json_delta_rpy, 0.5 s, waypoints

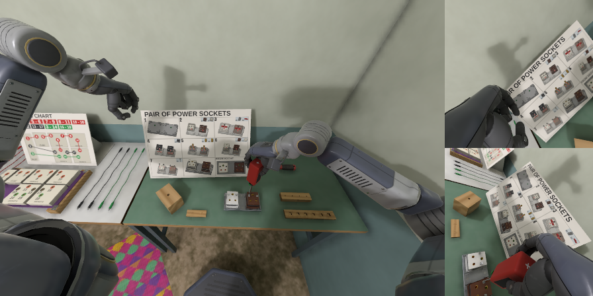R 470 -53 255, -1 0 -100, 60 80 0, 36, tips 15 20 124, 24 71 125, 6 71 125, -10 43 56, -22 42 51. L 475 370 432, 0 0 -100, -100 0 0, 4, tips 17 -33 107, 18 -61 108, 6 -43 74, -10 -40 66, -21 -39 60. Base. Camera 118 12 692, 70 12 -70, 17 -99 0

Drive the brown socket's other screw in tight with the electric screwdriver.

{"right": {"position": {"x": 0.8, "y": -2.3, "z": -7.9}, "grip": 0.22, "thumb": {"thumb_x": 2.9, "thumb_y": 32.9, "thumb_z": -10.9}, "index": {"index_x": -1.7, "index_y": -16.5, "index_z": -4.9}, "middle": {"middle_x": -0.7, "middle_y": -15.7, "middle_z": -5.4}, "ring": {"ring_x": -0.5, "ring_y": -0.5, "ring_z": 0.7}, "little": {"little_x": 0.4, "little_y": 0.0, "little_z": 0.0}}, "left": {"position": {"x": -0.2, "y": -0.2, "z": 0.2}, "thumb": {"thumb_x": -0.1, "thumb_y": 0.0, "thumb_z": 0.0}, "index": {"index_x": -0.2, "index_y": -0.5, "index_z": -0.2}, "middle": {"middle_x": -0.1, "middle_y": -0.6, "middle_z": -0.1}, "ring": {"ring_x": 0.0, "ring_y": 0.1, "ring_z": 0.0}, "little": {"little_x": 0.5, "little_y": -0.1, "little_z": -0.6}}}
